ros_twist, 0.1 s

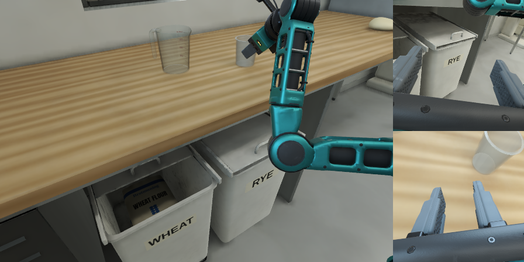R 455 -521 1065, 40 -69 -60, -61 -69 39, 40. L 412 62 884, -5 -100 -7, -100 5 2, 94. Camera 457 176 1274, 20 -77 -61, -97 -23 -2

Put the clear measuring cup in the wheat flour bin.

right_twist: {linear: {x: 0.027, y: -0.227, z: 0.066}, angular: {x: 0.77, y: -0.23, z: -0.30}}
right_gripper: {position: 0.040}
left_twist: {linear: {x: 0.000, y: 0.000, z: 0.000}, angular: {x: 0.00, y: 0.00, z: 0.00}}
left_gripper: {position: 0.094}
